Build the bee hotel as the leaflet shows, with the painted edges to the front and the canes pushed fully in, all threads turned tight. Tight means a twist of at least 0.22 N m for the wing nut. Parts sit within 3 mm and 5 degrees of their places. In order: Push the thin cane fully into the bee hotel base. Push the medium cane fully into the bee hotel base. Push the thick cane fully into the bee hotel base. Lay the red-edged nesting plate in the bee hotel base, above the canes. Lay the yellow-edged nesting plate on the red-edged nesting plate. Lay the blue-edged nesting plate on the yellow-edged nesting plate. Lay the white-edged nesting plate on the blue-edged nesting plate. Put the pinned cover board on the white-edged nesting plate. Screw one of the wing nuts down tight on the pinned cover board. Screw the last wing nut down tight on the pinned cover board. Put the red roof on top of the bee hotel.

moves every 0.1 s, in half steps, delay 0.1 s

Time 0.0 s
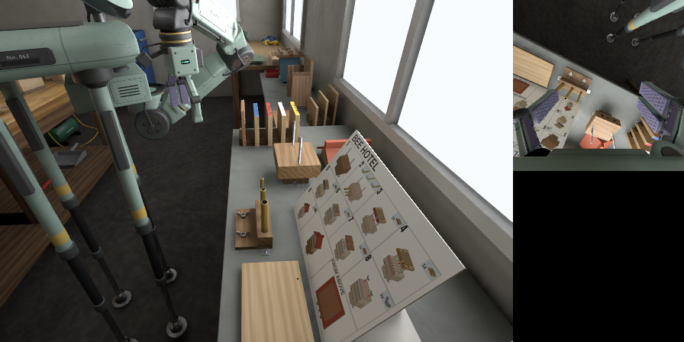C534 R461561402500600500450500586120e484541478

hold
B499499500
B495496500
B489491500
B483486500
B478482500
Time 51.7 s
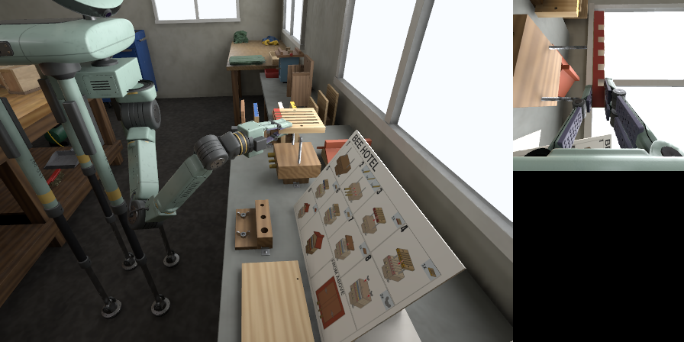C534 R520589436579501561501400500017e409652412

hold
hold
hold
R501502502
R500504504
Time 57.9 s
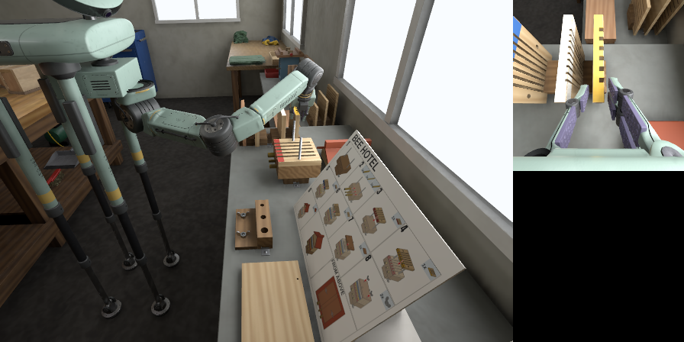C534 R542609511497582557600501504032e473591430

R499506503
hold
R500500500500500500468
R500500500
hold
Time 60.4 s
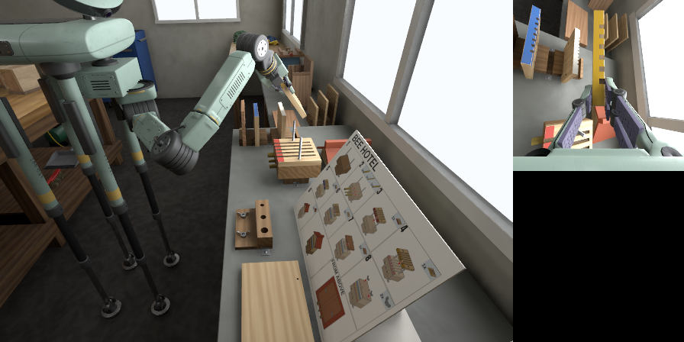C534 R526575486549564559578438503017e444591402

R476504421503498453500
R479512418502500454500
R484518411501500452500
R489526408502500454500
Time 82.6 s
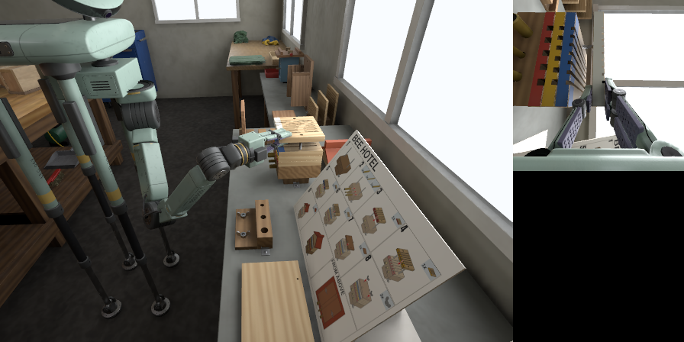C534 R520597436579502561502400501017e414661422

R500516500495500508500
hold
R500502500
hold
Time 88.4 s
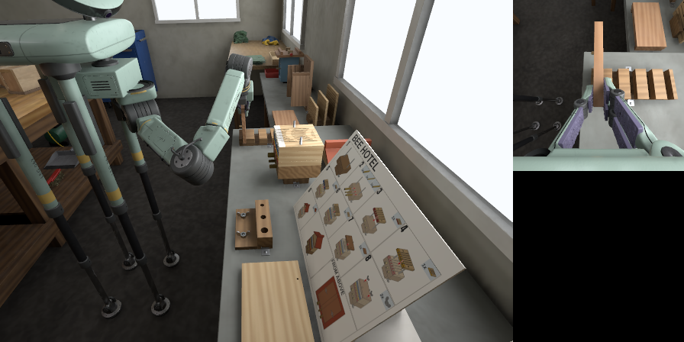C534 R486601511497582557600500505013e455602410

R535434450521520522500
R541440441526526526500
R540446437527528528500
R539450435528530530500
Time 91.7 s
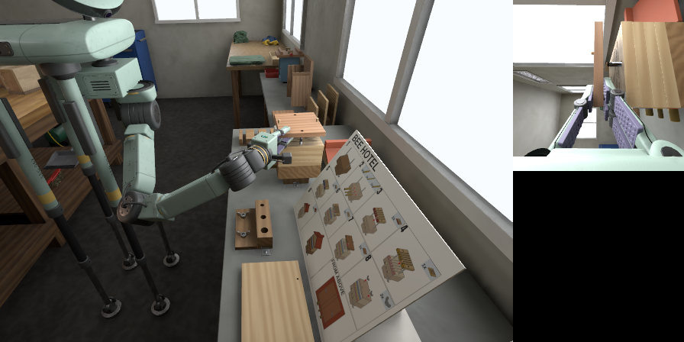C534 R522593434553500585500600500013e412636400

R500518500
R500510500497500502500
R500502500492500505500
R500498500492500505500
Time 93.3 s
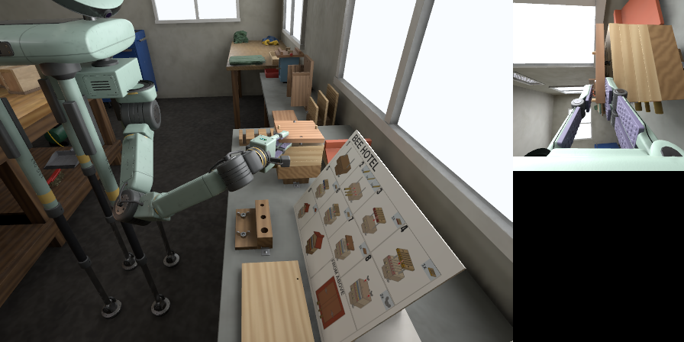C534 R520596431553508584496600493019e410633399

R453516437475492506500
R458532448458484512500
R461542461444480516500
R459548462435478520500
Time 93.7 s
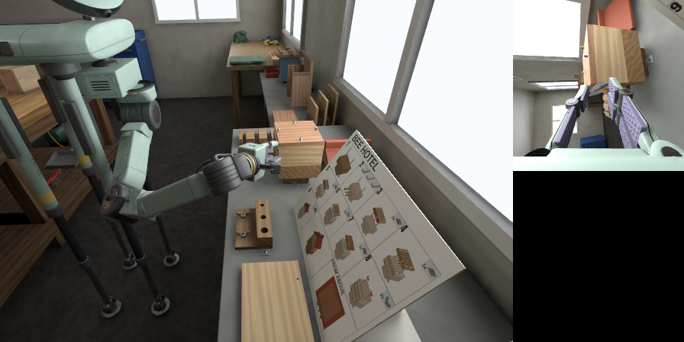C534 R511600419546529584492595471032e406626395

R457550458430476520500
R457550458430476520500
R458548456430476520500e496414486
R458548456430478520500e485400488
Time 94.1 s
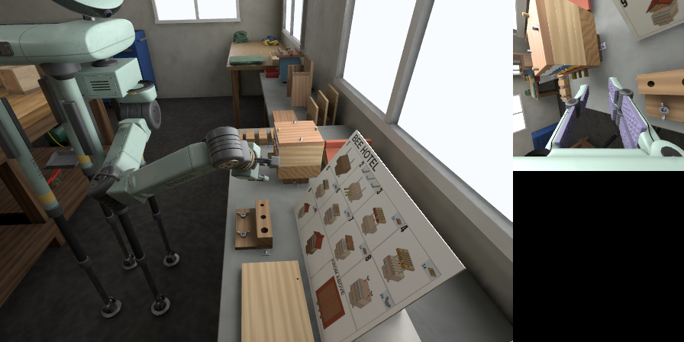C534 R502611410527572564489568428032e406608390

R459546457432478519500
R460544459435478520500e478400499
R465538463442480517500e481414503
R470532467452484514500
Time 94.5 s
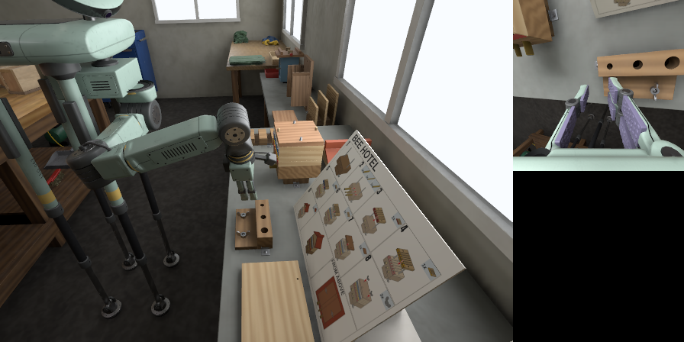C534 R493620401507597525497525403032e402588388

R478524476463488509500
R485516484474492507500
R492508491486496504500
hold
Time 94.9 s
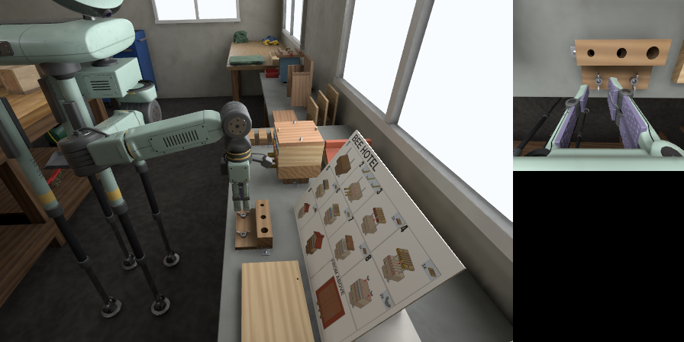C534 R489625396500600501504501400032e400580389

hold
hold
R499516503500500500495
R500532504
R502542503
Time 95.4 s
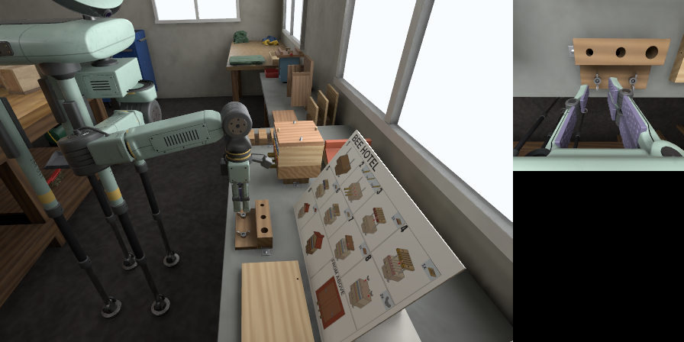C534 R489626396500600500504500400032e400580389

R502544503
R501536502
R500524500
R499512498
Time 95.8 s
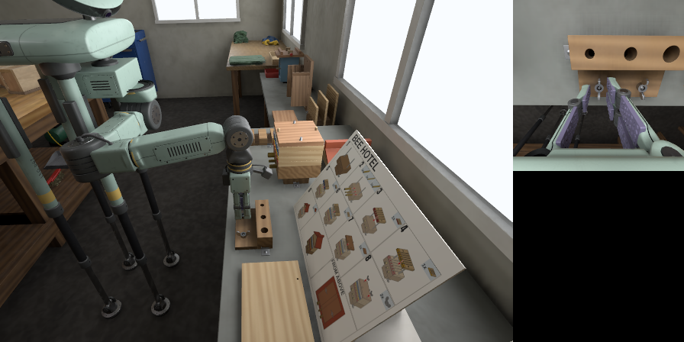C534 R489635397500600500504500400027e400584388

hold
R500500500
R501500502500500500473
hold
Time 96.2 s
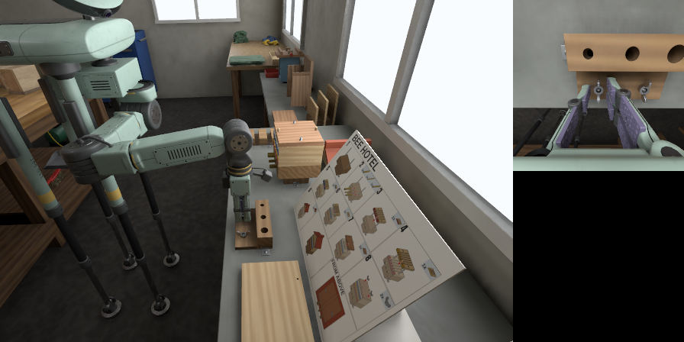C534 R489636397500600500504500400027e399585388

R500500500
hold
hold
hold
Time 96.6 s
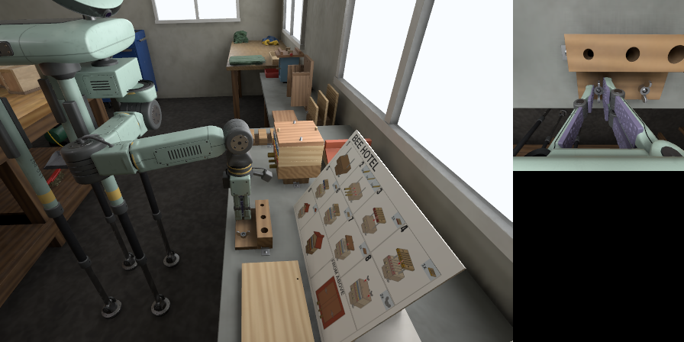C534 R489636397500600500504500400014e400585388

hold
hold
hold
hold
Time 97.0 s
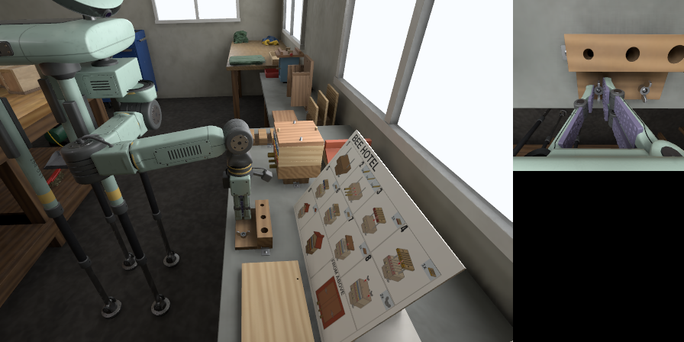C534 R489636397500600500504500400013e400585388

R500478500
R502454503
R510426515500496500500
R520408532500492500500e526434512
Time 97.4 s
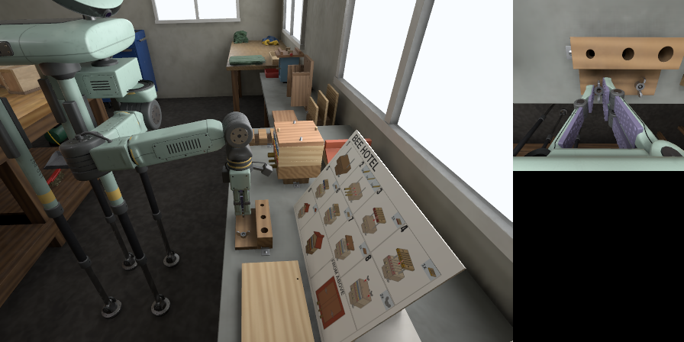C534 R490630397500600500504500400013e400582388

R533402552500488500500e541414519
R542406566500486500500e552428522
R547408574500484500500
R547416574500484500500
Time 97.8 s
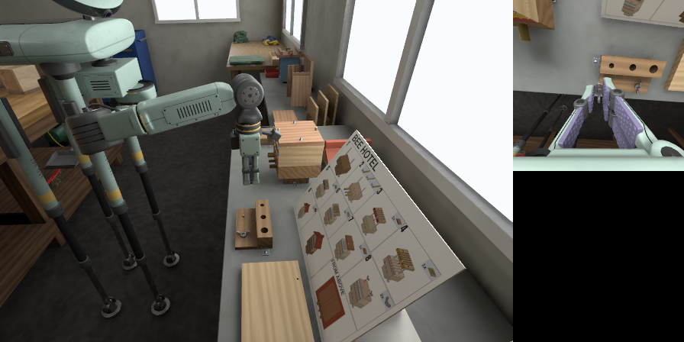C534 R497610409500600500514500401013e408568392

R549420578500484500500
R553422585500484500500
R557432590500484500500
R558442591500482500500
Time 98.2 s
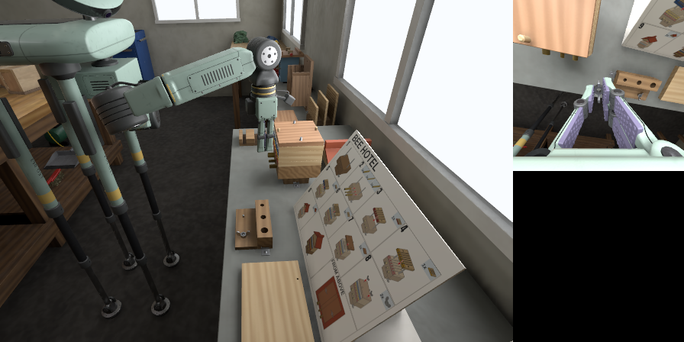C534 R507593426500600500525500403013e422558399

R560452595502482499500
R561456601502482499500
R560468599500482500500e586494557
R562474598499482498500e586498561
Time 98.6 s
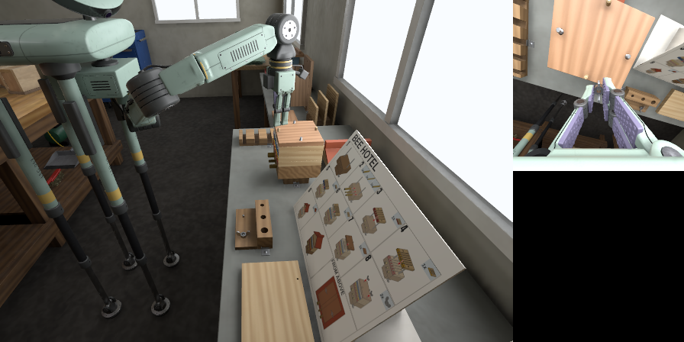C534 R519583447500600500537500407013e439552410

R554482586499486498500
R545486571502488499500
R529492546502492499500
R518494529
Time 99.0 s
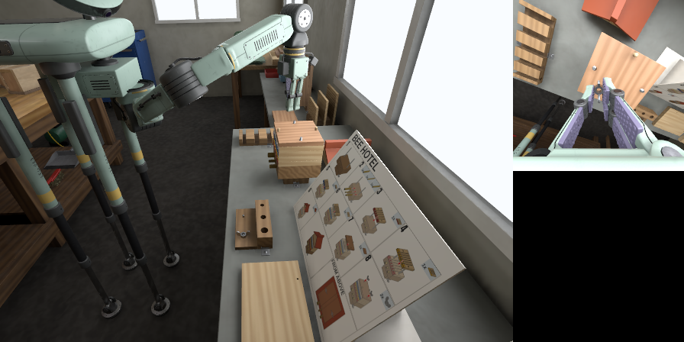C534 R529579464500600500547500412013e455551423

R509498514499498498500
hold
hold
hold
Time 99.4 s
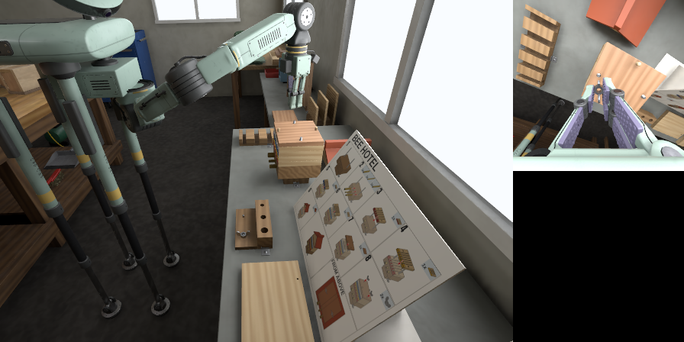C534 R531579467500600500548500412013e457551426

hold
R508510505
R514524508
R511536507
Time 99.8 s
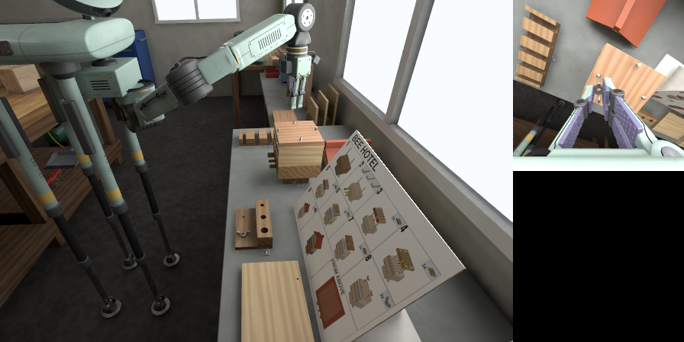C534 R532580467500600500548500412013e458551426

R505540504
R500536500
R500532500
R500526500
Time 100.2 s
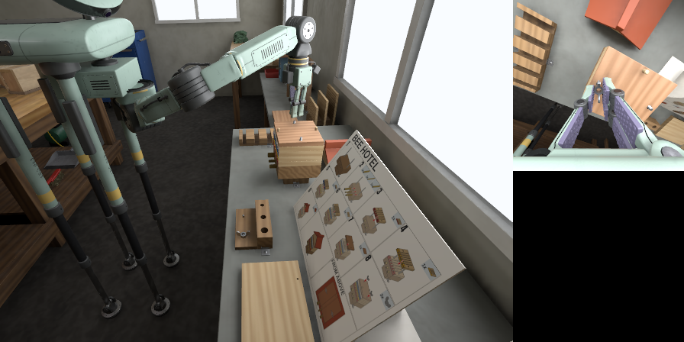C534 R533588468500600500548500412013e459554425

R500518500
R500512500
R500506500
R500504500
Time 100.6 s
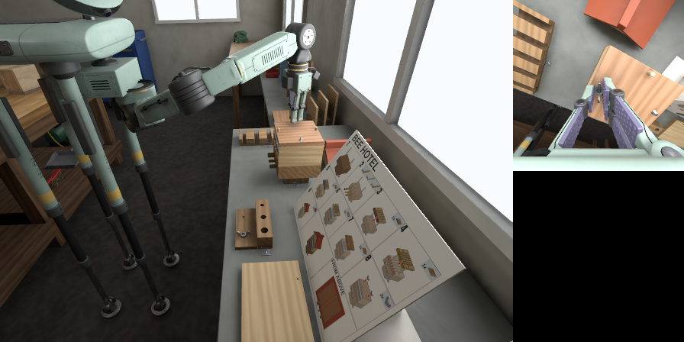C534 R533591468500600500548500412013e459556423

hold
hold
R502504499500546500500
R502506499500592500500
R502506499500614500500
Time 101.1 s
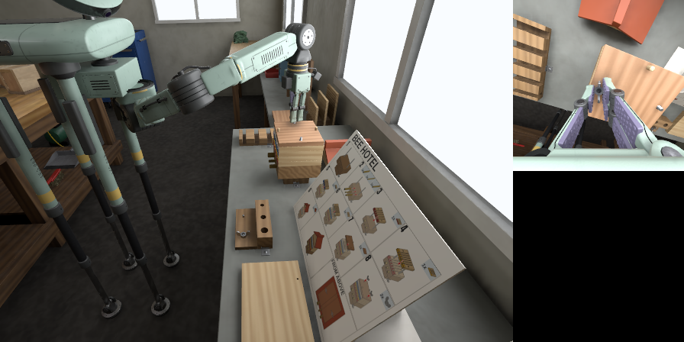C534 R533591468500600500529500404013e458556423

R502506499500618500500
R501506497500616500500
R501506497500616500500e498496501
R501506497500618500500
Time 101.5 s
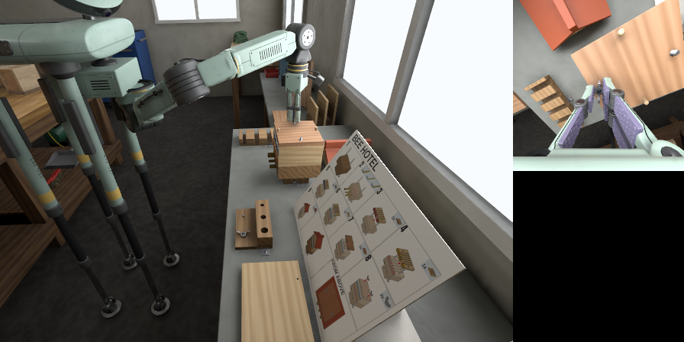C534 R533592468501600500448500415013e456551425

R501506497500616500500e502504499
R500506496500618500500e503506498
R500506496501618502500e502504499
R500506496501616502500e503506498
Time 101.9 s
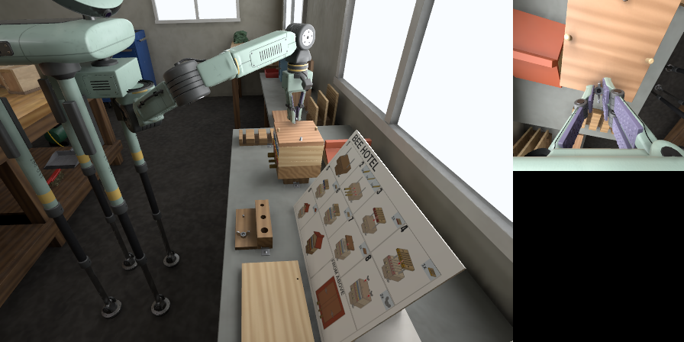C534 R533592468501600500402501480013e456551425

R500504496501612502500
R498498497498574501500
R498494497498530501500
R498492497
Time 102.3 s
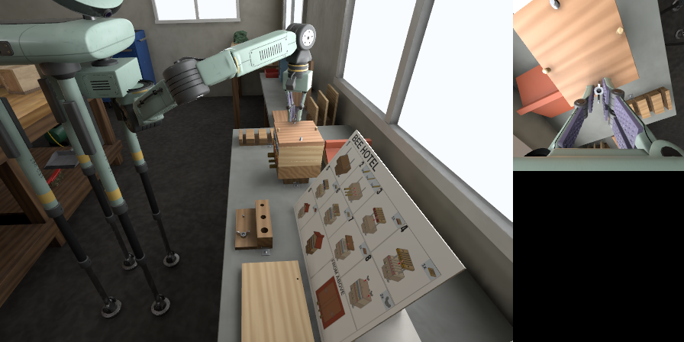C534 R533592468500600500409500542013e456550425

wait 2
R499492498500502500537
R495492496500498500500
R476494484498484501500
R456500476498468501500
